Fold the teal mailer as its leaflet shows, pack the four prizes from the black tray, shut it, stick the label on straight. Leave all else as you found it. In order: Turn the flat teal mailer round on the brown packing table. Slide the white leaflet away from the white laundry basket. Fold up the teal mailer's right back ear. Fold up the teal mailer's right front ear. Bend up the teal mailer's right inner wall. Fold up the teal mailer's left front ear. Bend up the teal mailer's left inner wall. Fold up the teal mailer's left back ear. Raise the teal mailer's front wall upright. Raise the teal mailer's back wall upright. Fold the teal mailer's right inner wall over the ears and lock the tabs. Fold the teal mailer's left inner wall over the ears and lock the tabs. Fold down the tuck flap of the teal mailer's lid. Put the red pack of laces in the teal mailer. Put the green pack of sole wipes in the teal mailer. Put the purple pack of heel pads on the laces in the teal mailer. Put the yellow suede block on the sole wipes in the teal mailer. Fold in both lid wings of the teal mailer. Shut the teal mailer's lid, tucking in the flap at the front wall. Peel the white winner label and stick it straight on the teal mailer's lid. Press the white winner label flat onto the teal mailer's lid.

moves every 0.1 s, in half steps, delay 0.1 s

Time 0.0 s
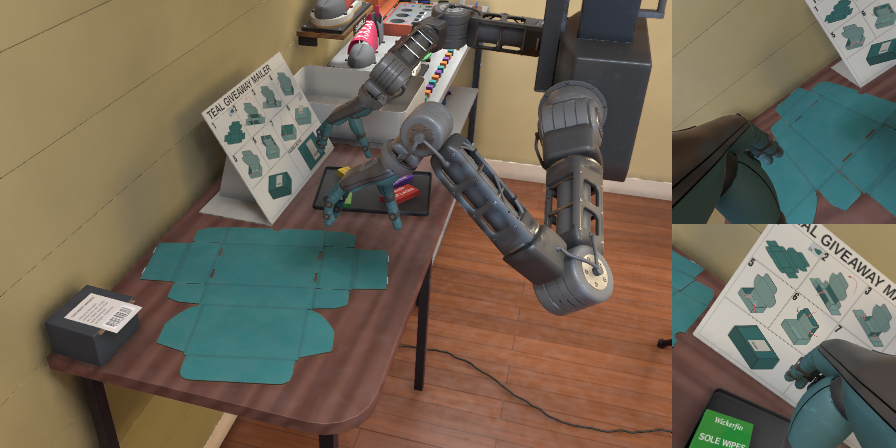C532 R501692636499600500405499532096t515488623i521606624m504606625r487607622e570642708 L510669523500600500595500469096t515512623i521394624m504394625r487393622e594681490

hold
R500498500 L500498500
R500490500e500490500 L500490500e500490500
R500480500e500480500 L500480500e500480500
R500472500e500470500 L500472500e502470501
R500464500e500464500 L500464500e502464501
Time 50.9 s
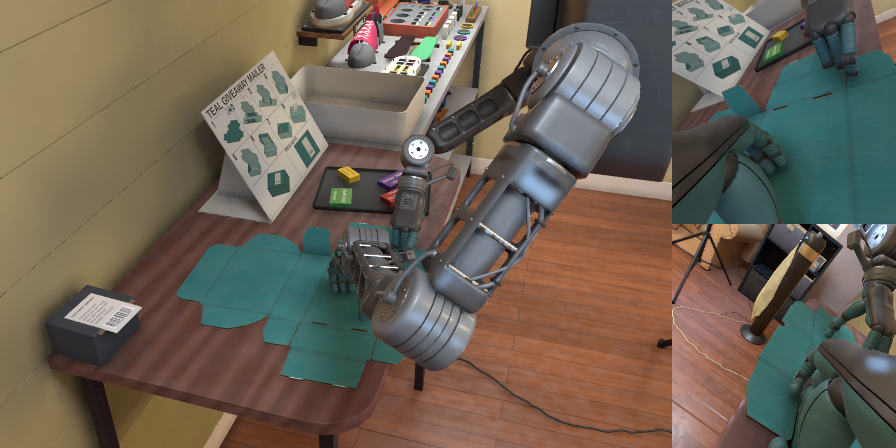C532 R536725573497599490474490404029t516517607i516577608m506544574r490541566e616640629 L504720529500600500529500404075t516498624i521408625m504408625r488406622e524643421

R500506485
hold
hold
R504496493
R504484493
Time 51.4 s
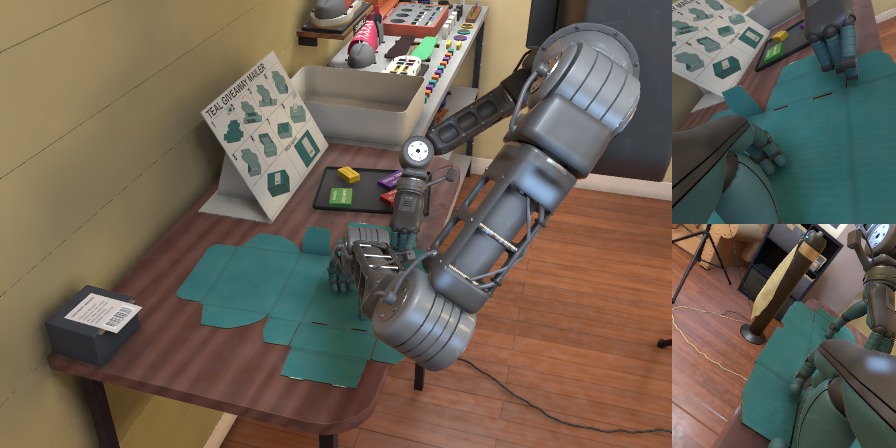C532 R535725572497600491474490404030t516516607i516577608m506544574r490541566e615641628 L504720529500600500529500404076t516498624i521407625m504408625r488406622e524643421

R501468490t500501499
R499458483
R495452469
R493452456t500502499
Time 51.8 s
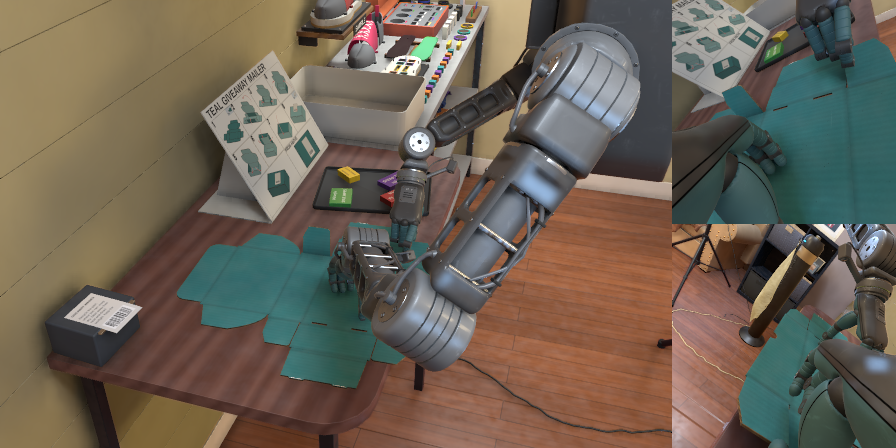C532 R535718571497599490475490404031t516515607i516577608m506544574r490541566e616639630 L504720529500600500529500404075t516498624i521407625m504408625r488406622e524643421

R490460440
R487472427
R486490418t498504499
R488514419t498503499
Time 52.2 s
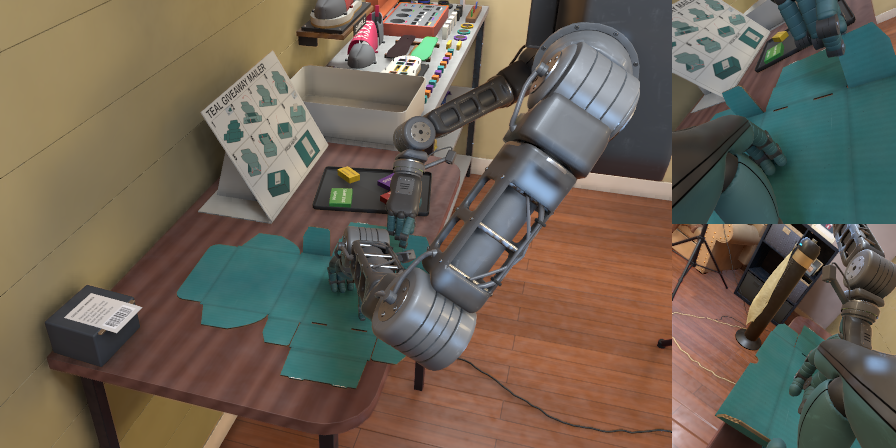C532 R532709562497600491474491404030t517515607i516577608m506544574r490541566e613639630 L504720529500600500529500404076t515499624i521407625m504409625r488406622e524643421

R489538429
R490552444
R493552456t499497501
R496552467t499497500
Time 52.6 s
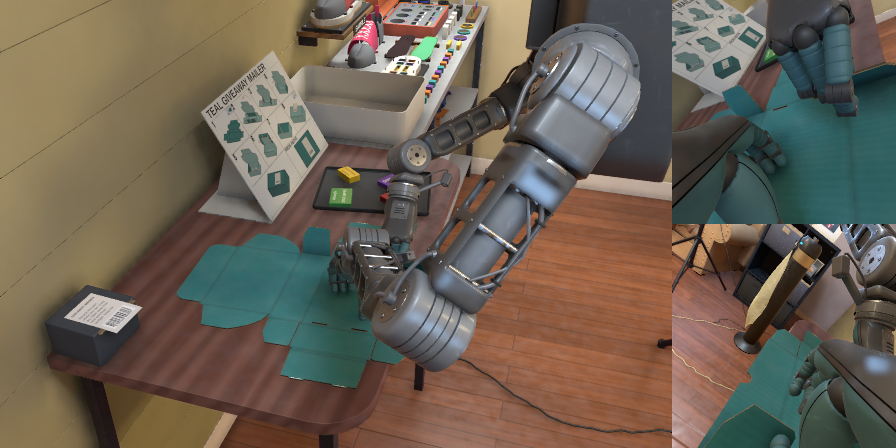C532 R529716546497599490475490404027t515519606i516577608m506544574r490541566e607647622 L504720529500600500529500404075t516497624i521407625m504407625r488406622e524643421

R498544480
R501530492t500498500
R501516498t501498500
hold
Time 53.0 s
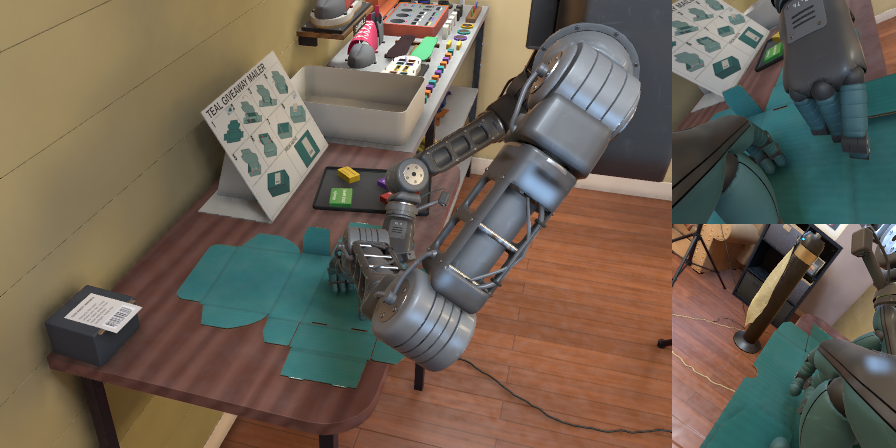C532 R528723543497599490475489404029t515517606i516577608m506544574r490541566e605651616 L504720529500600500529500404075t516498624i521407625m504408625r488406622e524643421

hold
R505506497
R505474497
R504436501
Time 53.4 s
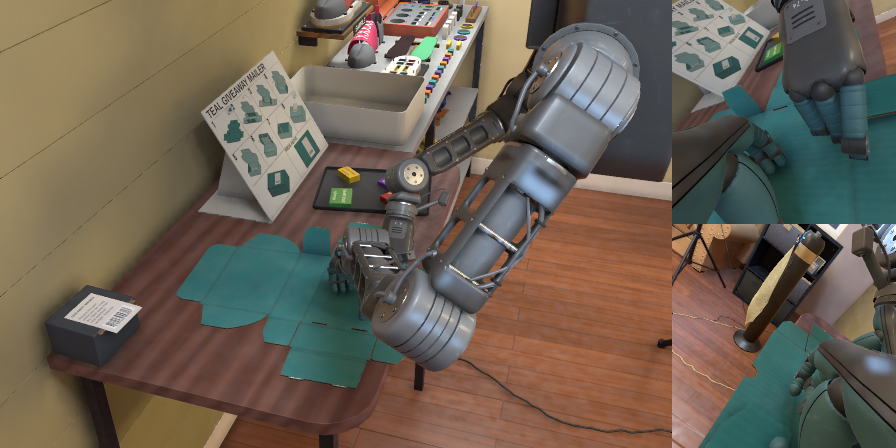C532 R528723543497599490475490404029t516516607i516577608m506544574r490541566e605651616 L504720529500600500529500404075t516498624i521407625m504408625r488406622e524643421

R491408516
R481410534
R469440559t500501500
R463474585
